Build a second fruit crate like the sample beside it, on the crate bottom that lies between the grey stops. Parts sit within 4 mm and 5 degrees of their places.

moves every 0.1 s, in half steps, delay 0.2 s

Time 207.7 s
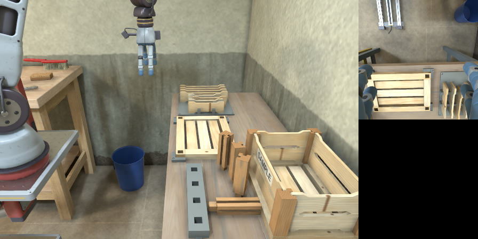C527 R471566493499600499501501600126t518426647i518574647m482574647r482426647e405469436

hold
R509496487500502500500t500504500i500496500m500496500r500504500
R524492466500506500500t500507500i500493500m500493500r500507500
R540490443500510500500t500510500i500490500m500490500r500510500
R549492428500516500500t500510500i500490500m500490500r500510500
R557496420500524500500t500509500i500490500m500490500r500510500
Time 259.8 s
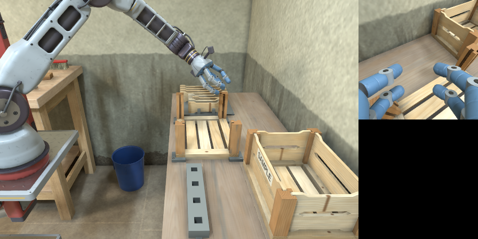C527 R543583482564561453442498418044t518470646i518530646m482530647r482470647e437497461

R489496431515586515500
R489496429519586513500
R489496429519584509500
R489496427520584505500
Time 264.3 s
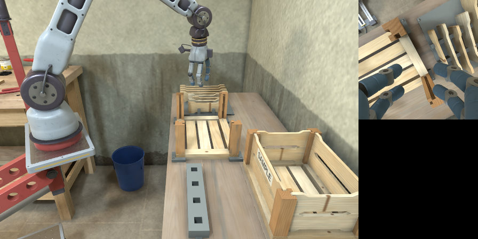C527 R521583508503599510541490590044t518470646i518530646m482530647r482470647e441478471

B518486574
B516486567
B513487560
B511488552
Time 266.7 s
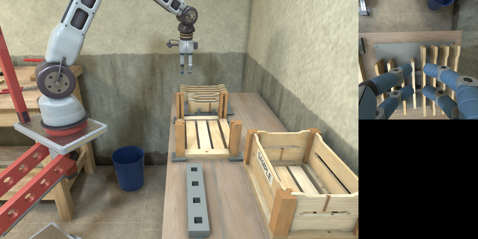C527 R511586547498599511501489599011t518486646i518513645m482512645r482487645e438479501

R571550423t500499501i500502501m500503501r500498501
R565562429m500506502
R556572440500502498500
R537576459
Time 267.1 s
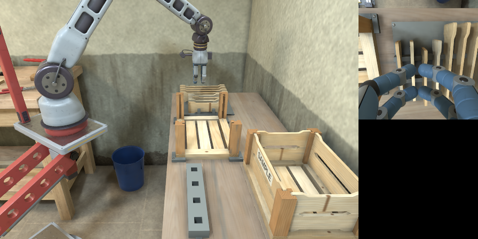C527 R525595531498599510501490599005t518488645i518510644m482509645r482490645e448485496

R520568477
R507542489
R504516496
hold
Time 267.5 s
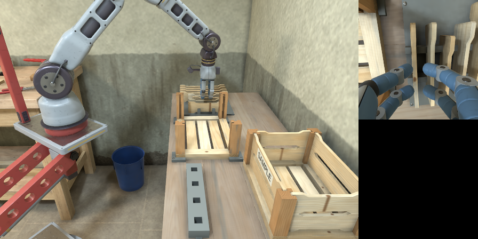C527 R532609523499599511501489599013t518485647i518515646m482514647r482486646e458492494

hold
R498516500
R498532500500498500500
R498536500
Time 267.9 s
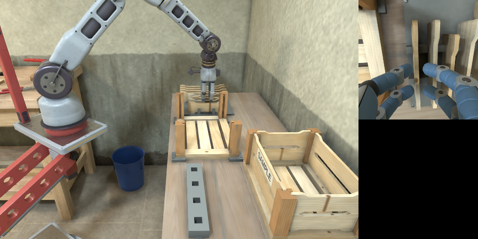C527 R533611523500599511501489599014t518485647i518515646m482515647r482486646e460493494

R500526500
R500524500
R500522500
R500514500
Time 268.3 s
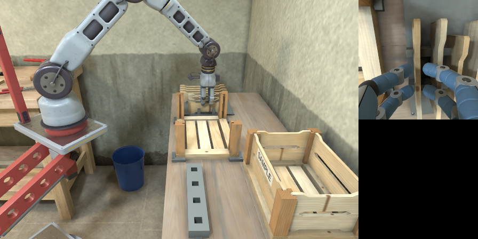C527 R532617523499599511501489599014t518485647i518515646m482515647r482486646e462495495

hold
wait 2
Rt500504500i500497500m500497500r500503500
Rt500505500i500496500m500495500r500505500
Rt500505500i500496500
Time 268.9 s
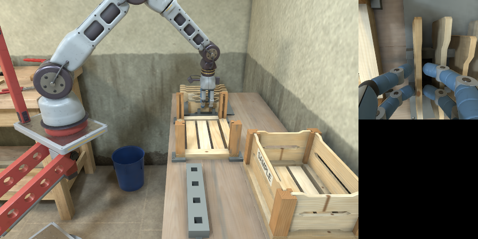C527 R532619523499599511501489599013t518485647i518515646m482515647r482486646e463497495

Rt500505500i500496500m500495500r500505500
Rt500501500i500499500m500498500r500501500
Rt500505498i500493497m500492497r500507497
Rt500509495i500486494m500486493r500513494
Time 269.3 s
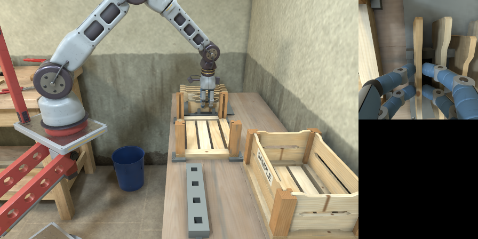C527 R532619523499599511501489599006t518490647i518512647m482511647r482489647e463497495

Rt500512494i500483492m500483491r500517492
R500490500m500484492
R500472500i500485493
R500446500t500510495r500515493
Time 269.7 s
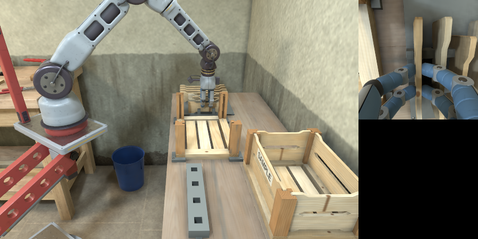C527 R532619523499599510501490599003t518491646i518510646m482509646r482491646e463497495

R500422498498500500500
R498406494
R495400486496500500500
R490402473496500500500
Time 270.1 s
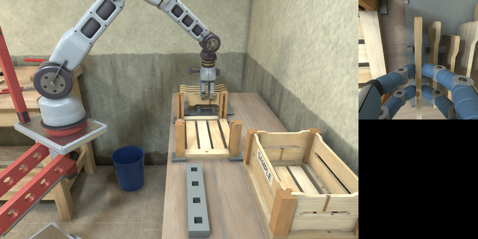C527 R532607522499600510500490600003t518491646i518510646m482509646r482491646e459493494

R485406459496500500500
R478418443496500500500
R473438428496500500500
R473468428496500500500
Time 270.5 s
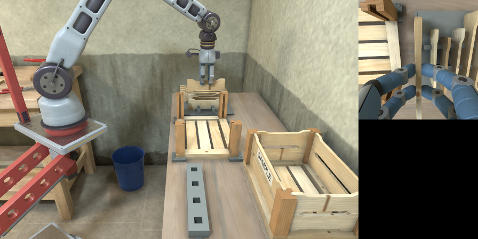C527 R529585514500600507501493600003t518491646i518510646m482509646r482491646e447482488

R480502443
R488520469
hold
hold
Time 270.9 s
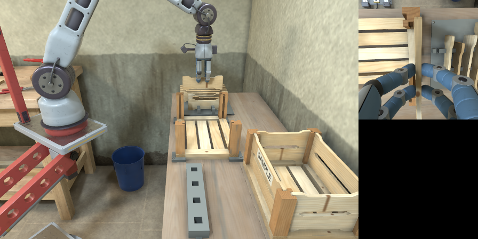C527 R525583503500600506500494600003t518491646i518510646m482509646r482491646e442478484

R500500500498500500500
hold
hold
R502502500
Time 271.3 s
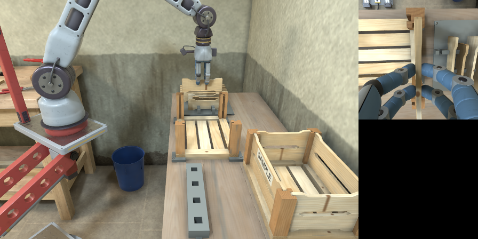C527 R524584502500600505500495600003t518491646i518510646m482509646r482491646e442478483

R502506500500498500500
R500510500
R498512500500498500500
R500512500
R500510500
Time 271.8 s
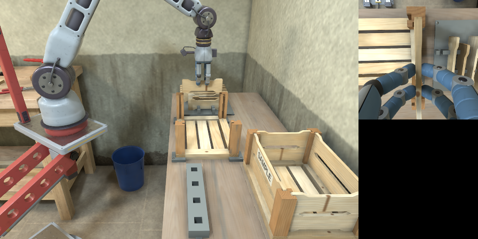C527 R525585502499600505500495600003t518491646i518510646m482509646r482491646e443478483

R500510500
R500510500
R500508500
R500504500
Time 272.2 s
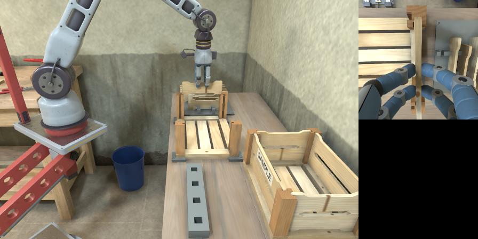C527 R524587502499600505499495600003t518491646i518510646m482509646r482491646e444479484

hold
hold
hold
R500520500
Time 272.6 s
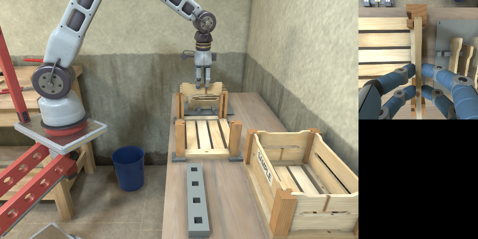C527 R525588502499600505499495600003t518491646i518510646m482509646r482491646e444479484

R500544500
R500562500
R500564500
R500566500
R500566500
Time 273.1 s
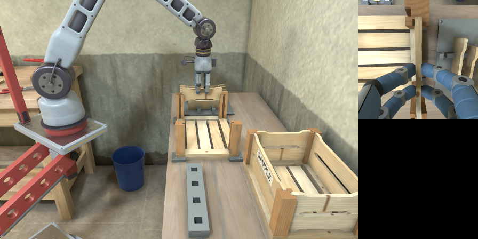C527 R525597502499600505499495600003t518491646i518510646m482509646r482491646e449483485

R500560500
R500552500
R500540500
R500528500
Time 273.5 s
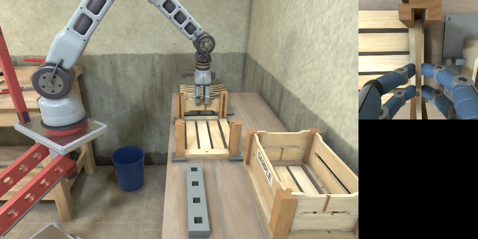C527 R525609503499600505499495600003t518491646i518510646m482509646r482491646e454486486

R500514500m500485493r500516492
hold
hold
Rt500508496i500489495m500489495r500512494
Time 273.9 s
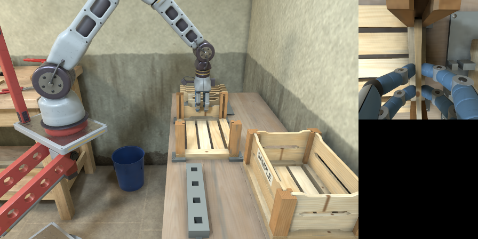C527 R525615503499600505499495600003t518491646i518510646m482509646r482491646e457489486

Rt500503499i500496499m500496499r500504499
Rt500499500i500501500m500501500r500499500
hold
Rt500499500i500501500r500499500
Rm500501500
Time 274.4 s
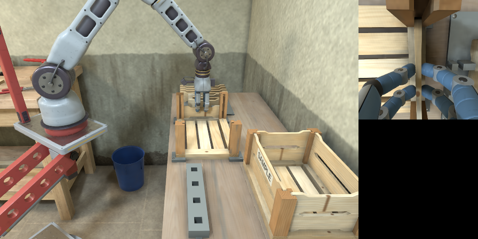C527 R525615503499600505499495600005t518490647i518511646m482510647r482490647e457489486

Rt500497500i500503500m500503500r500498500
Rr500497500
Ri500502500r500498500
hold
R500496500t500499500r500499500
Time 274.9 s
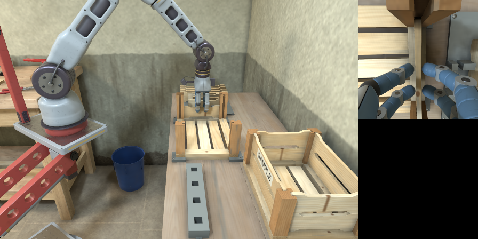C527 R525615503499600505499495600012t518487647i518514646m482514647r482487647e457489486

R500476500
R500452504
R506440524
R514444551502500500500
R521464577504502502500
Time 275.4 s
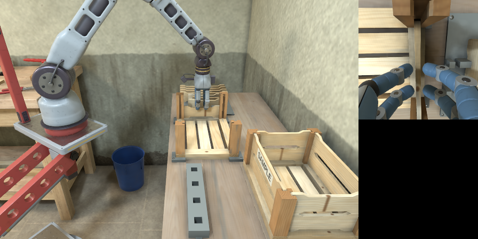C527 R525610503500600505499495600013t518485647i518514646m482514647r482486647e454487486

R524484591506502502500
R527510594506502502500
R524522589506502500500
R517538567
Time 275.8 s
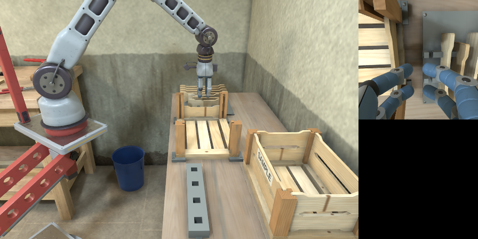C527 R529603519499600507500493600013t518485647i518514646m482514647r482485647e455489493

R509538541504500500500
R505528518
hold
hold
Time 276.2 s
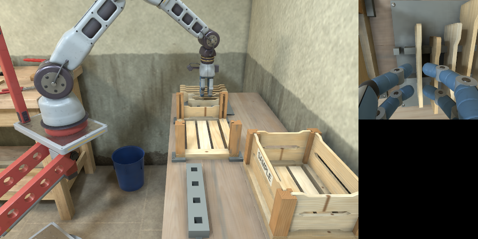C527 R532609531499600510501490600013t518485647i518514646m482514647r482485647e460495499

hold
R500516500
R502532502500500498500
R502538502
R500528500
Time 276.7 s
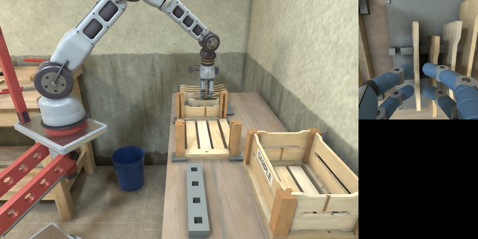C527 R533611531499599510501490599013t518485647i518514646m482514647r482485647e460495499

R500524500
R500522500
R500514500
hold
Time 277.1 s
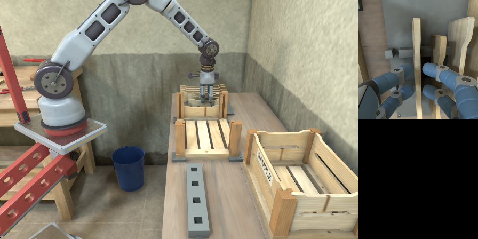C527 R533617531500599510501490599013t518485647i518514646m482514647r482485647e462498500

hold
hold
Rt500502500i500499500m500498500r500502500
Rt500505500i500496500m500495500r500505500
Rt500505500
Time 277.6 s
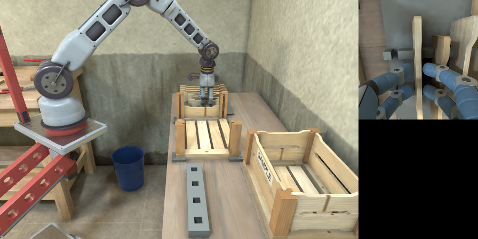C527 R533619531500599510501490599013t518486647i518514646m482514647r482486647e463499500

Rt500505500i500496500m500495500r500505500
Rt500501500i500498500m500499500r500503500
Rt500504498i500494498m500493497r500507497
Rt500508496i500488495m500487494r500512494
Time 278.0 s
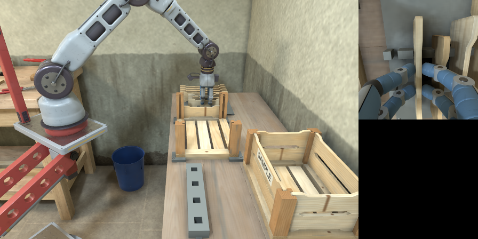C527 R533619531500599510501490599006t518490647i518512647m482511647r482489647e463498500

Rt500512494i500483492m500482491r500517491
R500496500
R500480500i500485493r500515493
R500458500t500510495
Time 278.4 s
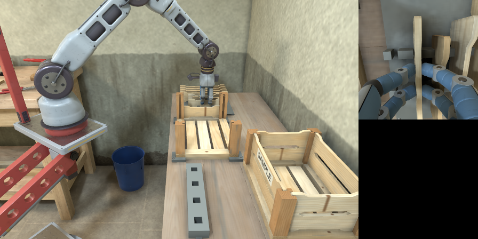C527 R533619531500599510501490599003t518491646i518510646m482510646r482491646e463498500

R498428496
R497408488498500500500
R494396474
R489400461496500502500
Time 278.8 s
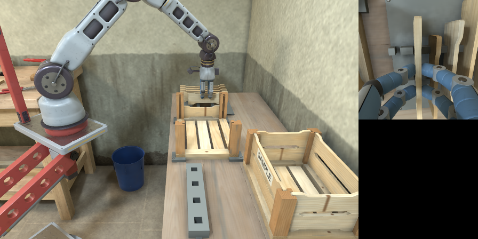C527 R533609531500599510501490599003t518491646i518510646m482510646r482491646e460495499

R484408441496500502500
R481422427496500500500
R478440411496500500500
R476458407496500500500
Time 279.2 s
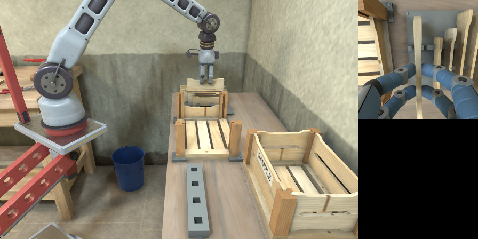C527 R529587519500600508501492600003t518491646i518510646m482510646r482491646e448483491

R479486421
R484508445
R494516472498500500500
hold
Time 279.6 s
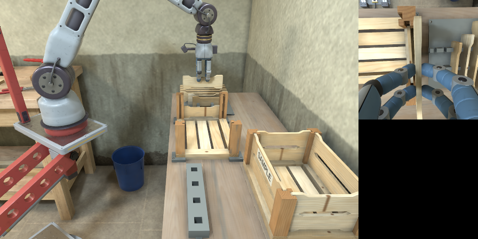C527 R525582505500600506501494600003t518491646i518510646m482510646r482491646e443478484

R500500500498500500500
hold
hold
R500504500
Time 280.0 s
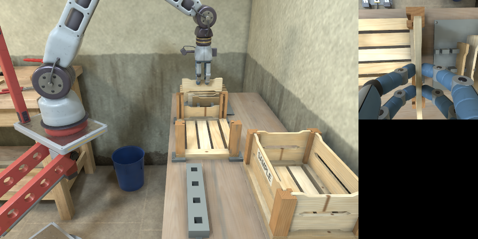C527 R525584502500600505501495600003t518491646i518510646m482510646r482491646e442478483

R500510500500500502500
R498512500
R500512500
R500510500500498500500
R500512500
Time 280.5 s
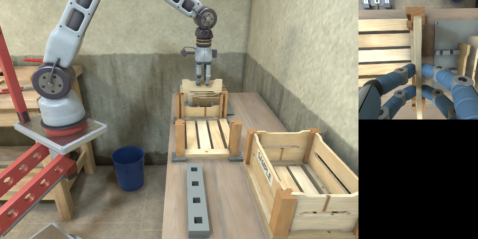C527 R525585502499600505501495600003t518491646i518510646m482510646r482491646e443479483

R498510500
R500510500
hold
hold
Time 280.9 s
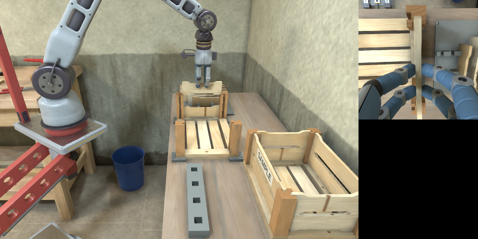C527 R524588502499600505500495600003t518491646i518510646m482510646r482491646e444479483

R500500500
hold
R500504500
R500522500
R500540500
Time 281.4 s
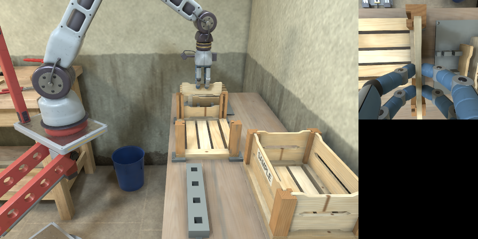C527 R525588502499600505500495600003t518491646i518510646m482510646r482491646e445480484

R500550500
R500544500
R498536500
R498526500
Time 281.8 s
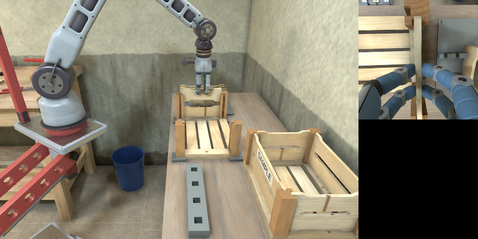C527 R525596502499600505500495600003t518491646i518510646m482510646r482491646e447482484

R500514500
hold
hold
Rt500508497i500488495m500488495r500511495
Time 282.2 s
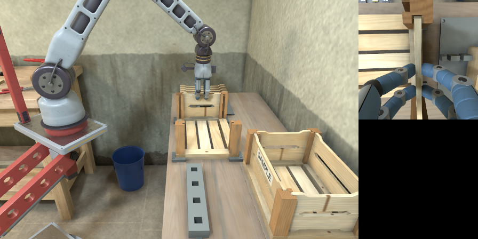C527 R525601502499600505500495600003t518491646i518510646m482510646r482491646e450483485

Rt500503499i500496498m500496498r500504498
Rt500499500i500501500m500501500r500499500
R500502500
Rt500499500i500501500
Rm500501500r500499500
Rt500497500i500502500m500502500r500497500
Ri500502500m500503500
Rm500502500
hold
